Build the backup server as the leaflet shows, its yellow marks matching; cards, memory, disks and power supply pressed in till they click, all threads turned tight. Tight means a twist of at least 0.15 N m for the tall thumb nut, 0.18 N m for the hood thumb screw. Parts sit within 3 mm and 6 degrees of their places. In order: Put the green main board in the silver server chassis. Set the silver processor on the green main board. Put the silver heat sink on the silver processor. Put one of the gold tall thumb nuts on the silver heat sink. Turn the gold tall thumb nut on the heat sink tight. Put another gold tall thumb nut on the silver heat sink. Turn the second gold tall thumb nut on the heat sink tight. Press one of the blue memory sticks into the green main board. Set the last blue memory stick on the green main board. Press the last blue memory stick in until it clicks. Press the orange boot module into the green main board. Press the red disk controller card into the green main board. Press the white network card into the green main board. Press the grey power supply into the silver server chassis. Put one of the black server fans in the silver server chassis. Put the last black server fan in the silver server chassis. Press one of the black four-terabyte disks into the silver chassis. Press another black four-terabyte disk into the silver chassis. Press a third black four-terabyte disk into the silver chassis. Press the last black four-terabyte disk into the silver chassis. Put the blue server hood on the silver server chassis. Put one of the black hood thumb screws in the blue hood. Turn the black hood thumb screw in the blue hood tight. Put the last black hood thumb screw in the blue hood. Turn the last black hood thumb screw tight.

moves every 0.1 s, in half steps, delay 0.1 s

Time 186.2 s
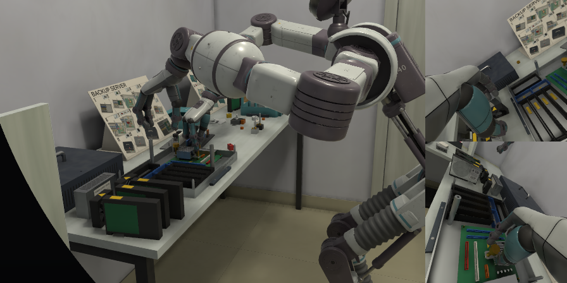C516 R482614635496600497420495440000t504543654i540570656m509555588e556518747 L460573560500600500592500460063t522483653i530401654m506400654e551541458

Rt507505500i495494499
Rt507503500i496495498
Rt509503500i496496498
Rt510503499i495496497
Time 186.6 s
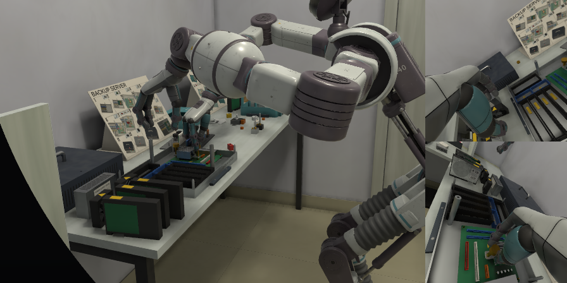C516 R482614635496600497420495440000t507543654i537570656m509555588e556518747 L460573560500600500592500460063t522483653i530401654m506400654e551541458

Rt511503499i494496498
Rt512504498i493495497
Rt512505498i493494498
Rt511506498i494493498
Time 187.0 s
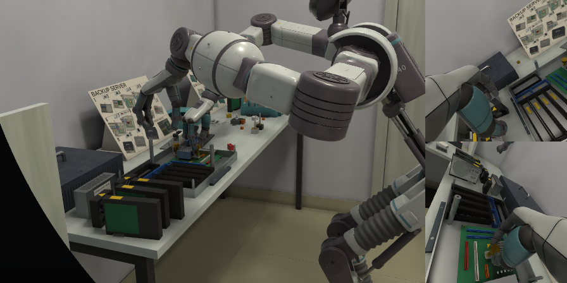C516 R482614635496600497420495440006t514538654i530575656m509555588e555518747 L460574560500600500592500460063t522483653i530401654m506400654e551541458

Ri496493498
Rt504499500i497501500
Rt502496500i499504500
Rt501495500i500504500
